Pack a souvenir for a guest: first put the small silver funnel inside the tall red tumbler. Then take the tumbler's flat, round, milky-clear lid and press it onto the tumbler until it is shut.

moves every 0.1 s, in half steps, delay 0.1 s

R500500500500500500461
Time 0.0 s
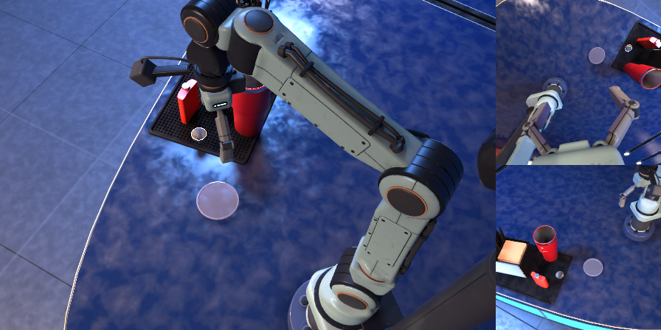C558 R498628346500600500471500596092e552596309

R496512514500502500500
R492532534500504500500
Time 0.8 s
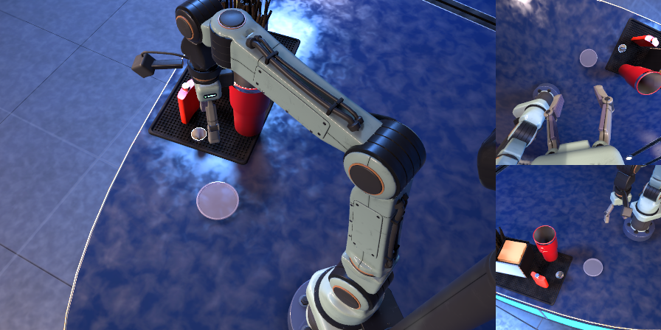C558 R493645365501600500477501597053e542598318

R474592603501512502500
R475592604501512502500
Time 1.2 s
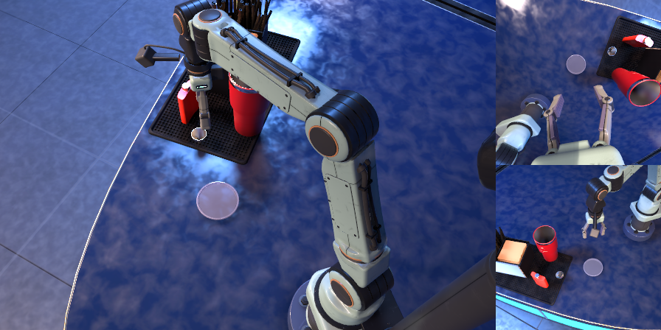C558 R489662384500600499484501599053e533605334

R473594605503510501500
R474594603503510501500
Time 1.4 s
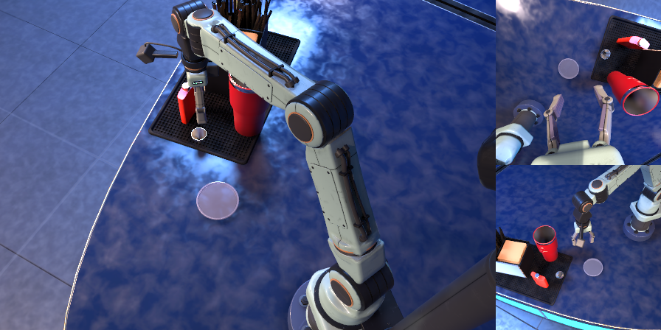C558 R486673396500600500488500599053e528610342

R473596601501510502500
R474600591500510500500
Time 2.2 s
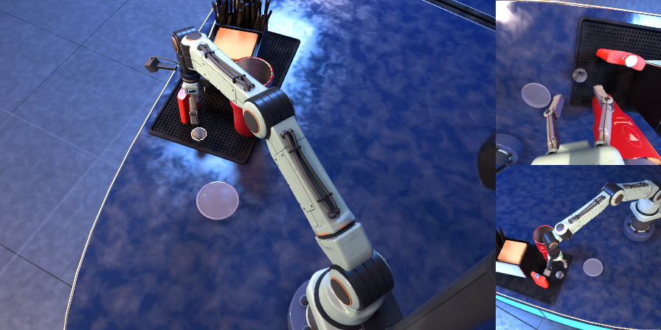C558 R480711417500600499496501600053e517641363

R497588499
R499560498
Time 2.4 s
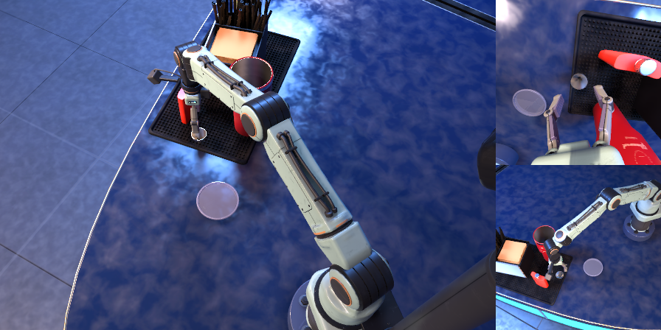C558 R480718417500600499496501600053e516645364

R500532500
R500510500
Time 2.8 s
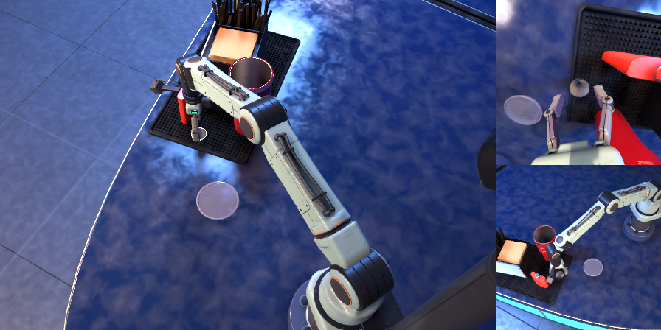C558 R480722417500600500496500600053e516646365

R501516502
R503532505
R503540505
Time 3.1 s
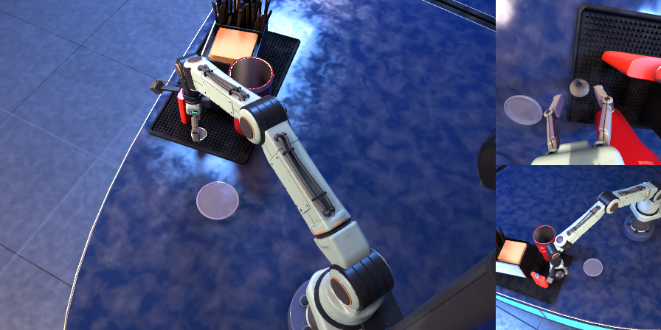C558 R480723417500600500496500600053e516648365

R502536503
R501528502
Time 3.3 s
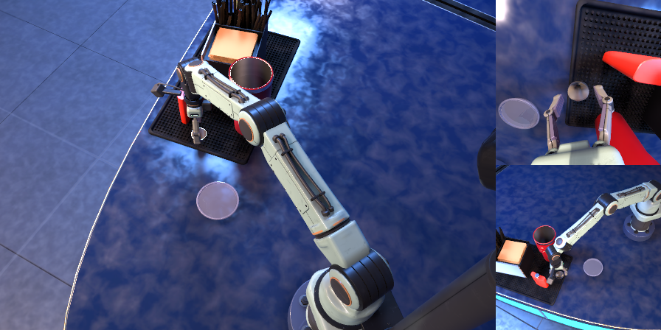C558 R480727417500600500496500600053e515650366

R500520500
R500510500
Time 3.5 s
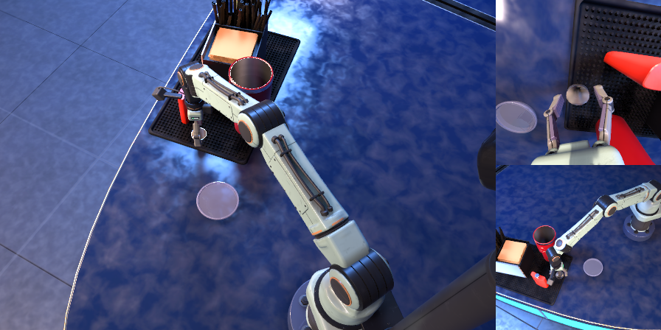C558 R481729417500600500496500600053e515652366

hold
hold
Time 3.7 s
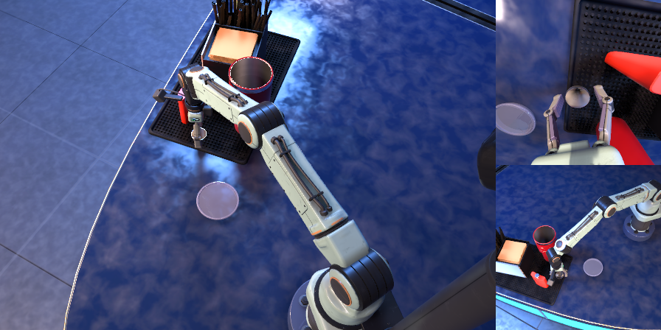C558 R480730417500600500496500600053e515652366

R500500500500500500480
hold
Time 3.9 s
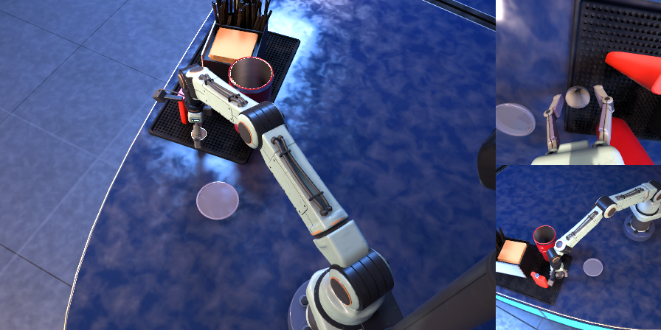C558 R480730417500600500496500600053e515652366

hold
hold
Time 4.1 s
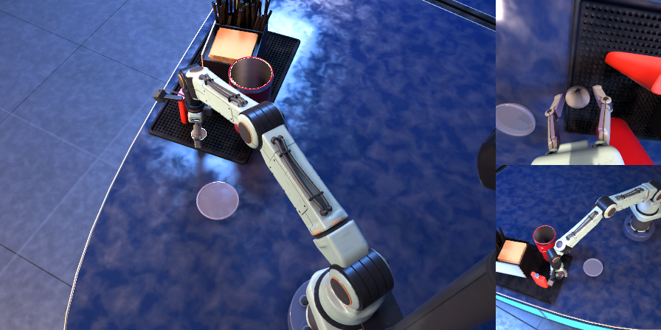C558 R480730417500600500496500600037e515652366

hold
hold
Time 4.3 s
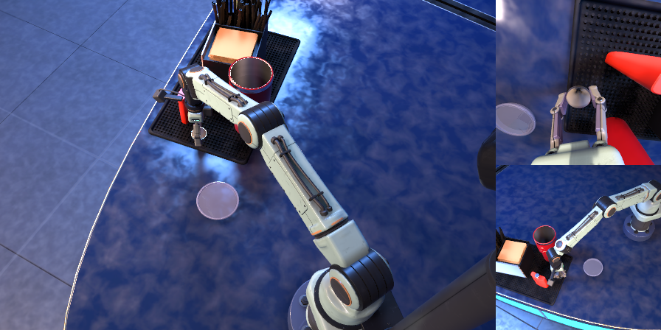C558 R480730417500600500496500600037e515652366

R500500500500500500494
hold
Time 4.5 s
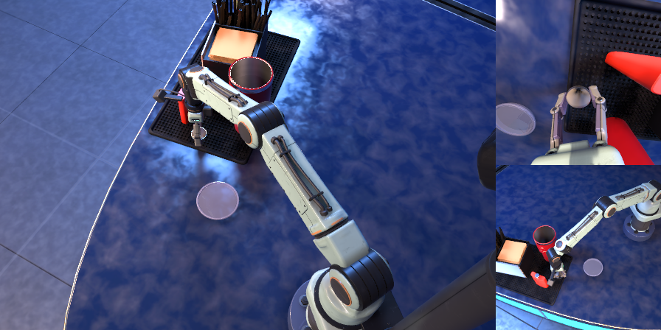C558 R480730417500600500496500600037e515652366

hold
R500478500
R500454500
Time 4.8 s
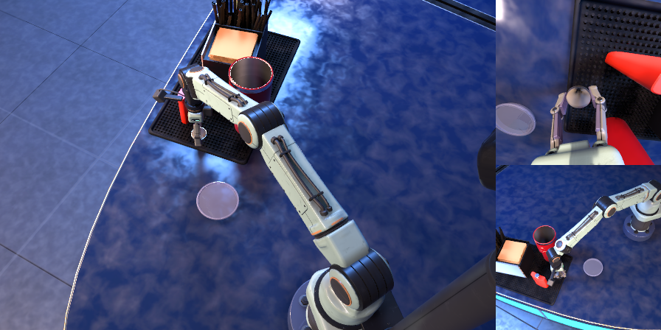C558 R480728417500600500496500600037e515651366

R500420500503500501500
R500398500
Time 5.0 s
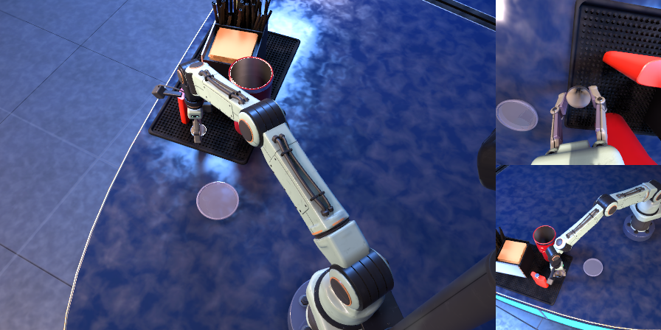C558 R480721417500600501496499600037e516647365

R500378500504500502500
R500368500504500502500
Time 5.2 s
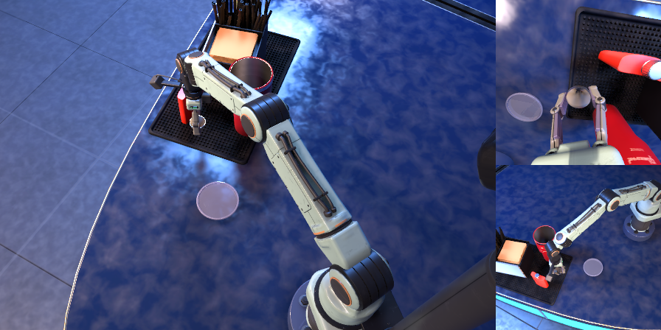C558 R480712417499600501496499600037e517641363

R502362499505500504500
R500362500506500503500
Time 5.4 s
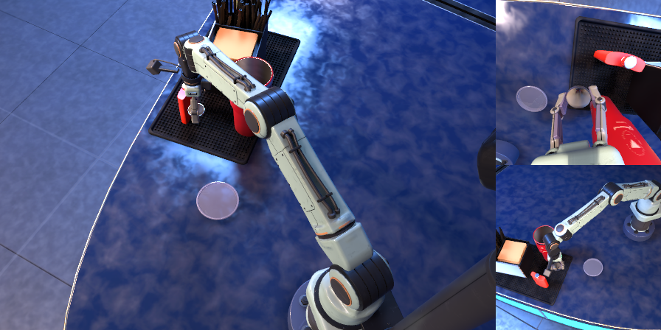C558 R481697417498600503496497600037e518635361

R504362502
R510368506504500502500
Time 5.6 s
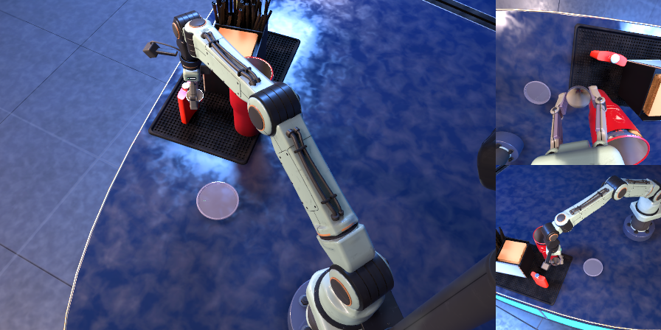C558 R481688417497600505496495600037e519631359

R536390514
R563420526
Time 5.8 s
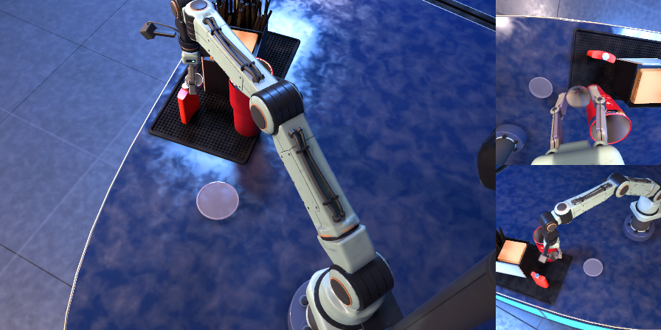C558 R483676418496600506496494600037e521629358

R585460536499500498500
R595488540498500497500
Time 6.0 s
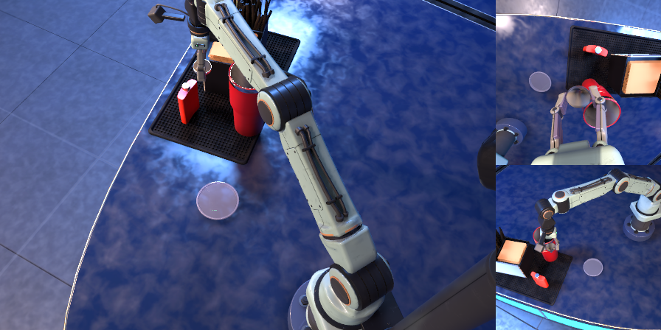C558 R492671422497600505496495600037e525628360

R597508541495500496500
R595514540495500496500
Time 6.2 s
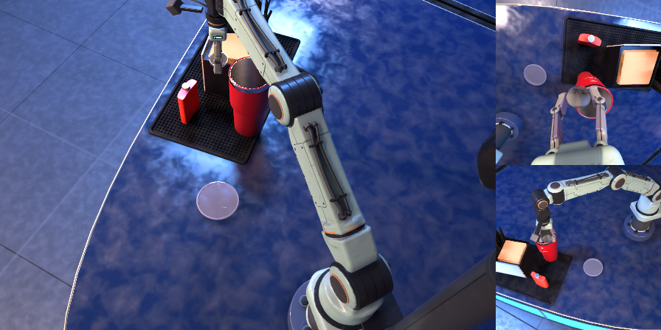C558 R499672425498600504496496600037e529628362

R584512535495500496500
R567510528
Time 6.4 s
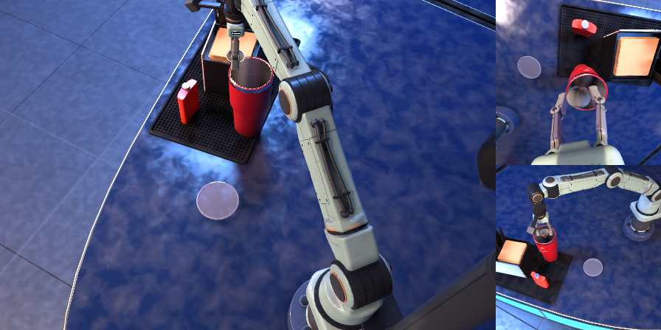C558 R508673429499600502496498600037e532630364

R542506517
hold
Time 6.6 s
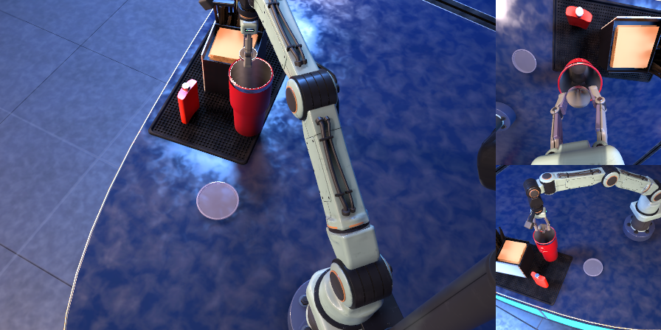C558 R511674430499600502496498600037e534631366

hold
hold
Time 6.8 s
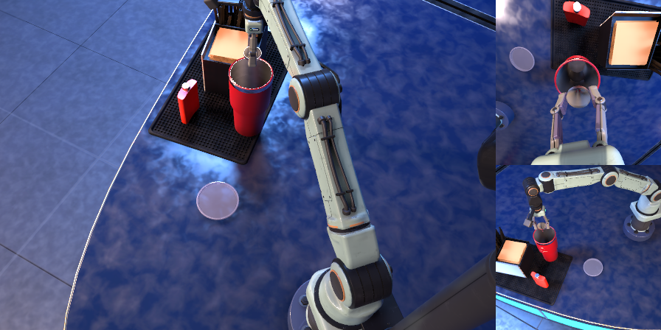C558 R512674431499600502496498600037e534631366

hold
R498520501497500499500
R498544501
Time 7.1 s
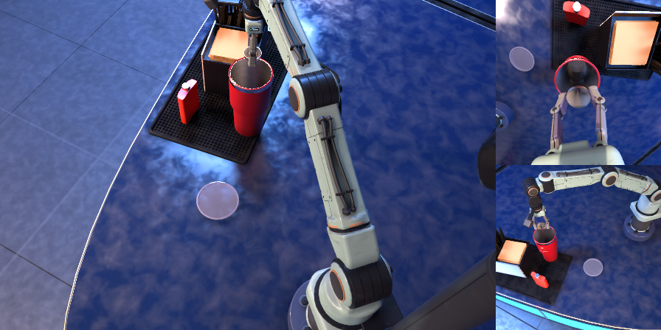C558 R512674431500600502496498600037e534631366

R498576501
R498594501497500499500
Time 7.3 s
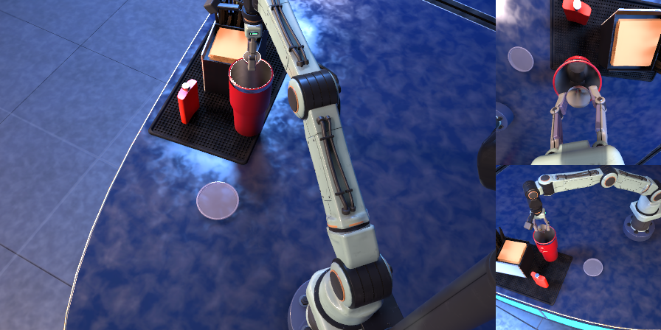C558 R512683431500600501496499600037e534632366

R498606501
R498610501
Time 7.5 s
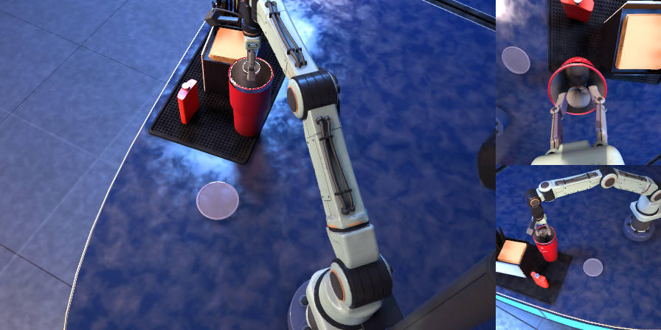C558 R512690431500600500496500600037e534633367

R499612498
R499610498
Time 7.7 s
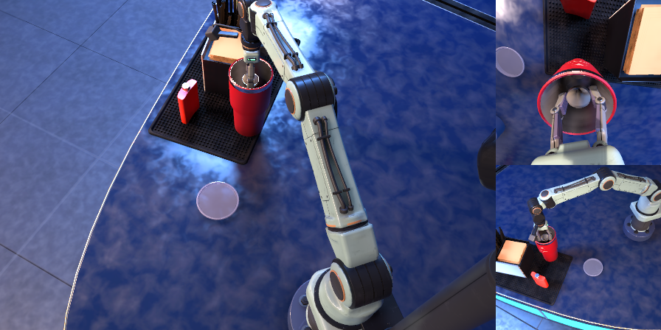C558 R512700431500600500496500600037e533636368

R499592498
R500568500
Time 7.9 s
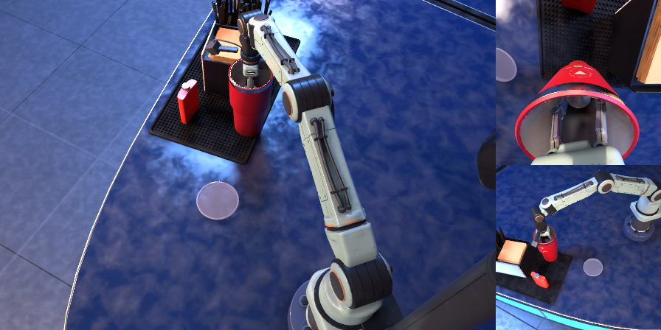C558 R512709431500600500496500600037e532639370

R500546500
R500534500
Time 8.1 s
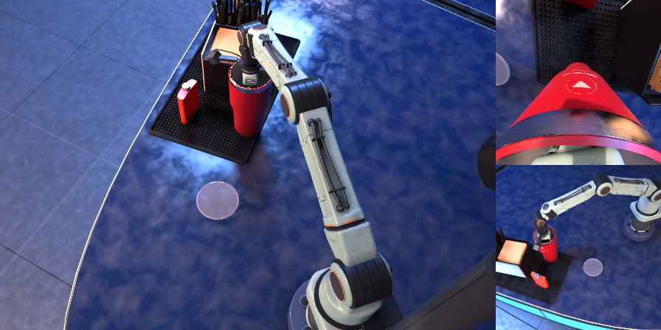C558 R512714431500600500496500600037e532641370

R500520500
R500510500500500500514
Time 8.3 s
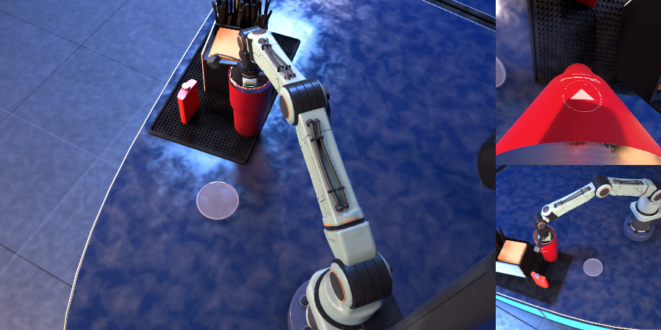C558 R512716431500600500496500600037e532642371

R500502500500500500506
hold
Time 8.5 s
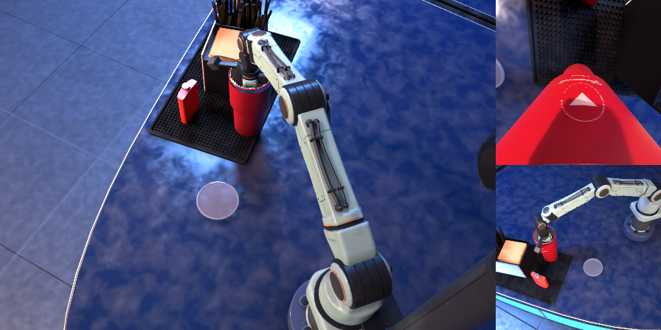C558 R512717431500600500496500600047e532642371

hold
hold
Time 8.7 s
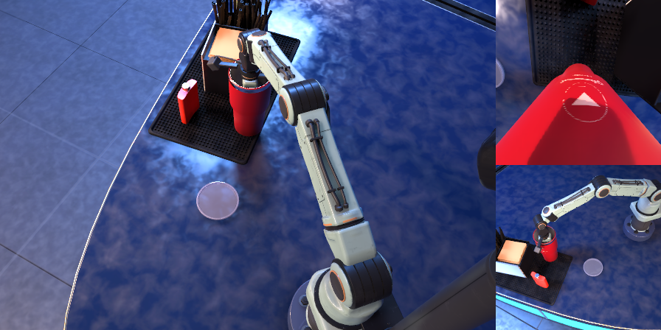C558 R511717431500600500496500600043e532642371

hold
hold
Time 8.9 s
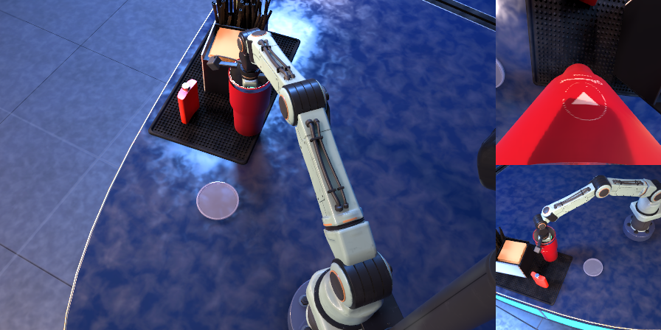C558 R511717431500600500496500600043e532642371

hold
R500470500
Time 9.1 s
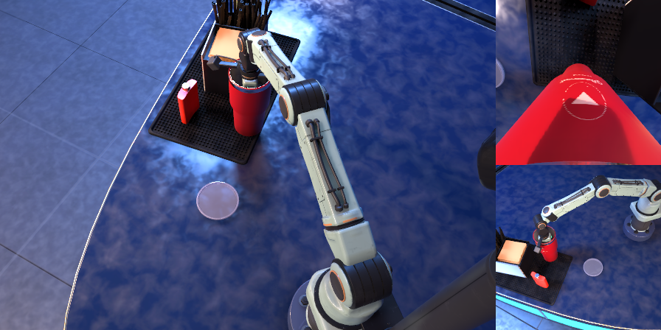C558 R512717431500600500496500600043e532642371

R500438500
R501398502
